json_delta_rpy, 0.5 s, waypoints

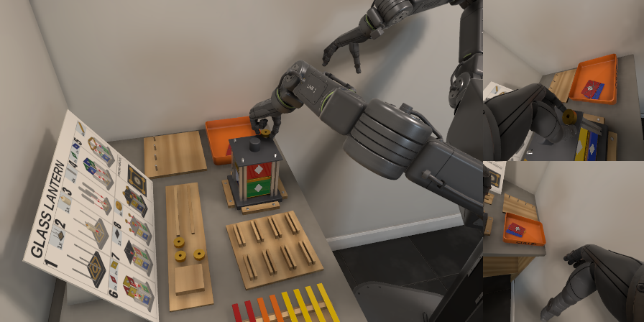R 400 -309 250, 0 1 -100, 95 -32 0, 81, tips 13 -10 103, 18 89 104, 3 90 105, -11 90 102, -24 88 86. L 573 -57 164, 0 0 -100, -96 29 0, 16, tips 14 -19 104, 12 -59 105, 5 -36 58, -8 -34 50, -18 -33 46. Base. Camera 450 691 695, 19 -75 -64, -97 -23 -1

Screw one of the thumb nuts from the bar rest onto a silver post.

{"right": {"position": {"x": -0.2, "y": 1.1, "z": 0.4}}, "left": {"position": {"x": -17.6, "y": -4.8, "z": 1.4}, "thumb": {"thumb_x": -0.7, "thumb_y": -0.1, "thumb_z": 0.0}, "index": {"index_x": -0.3, "index_y": 0.2, "index_z": 0.0}, "middle": {"middle_x": 0.0, "middle_y": 0.3, "middle_z": 3.2}, "ring": {"ring_x": 0.1, "ring_y": 0.3, "ring_z": 3.7}, "little": {"little_x": 0.4, "little_y": 0.7, "little_z": 3.2}}}
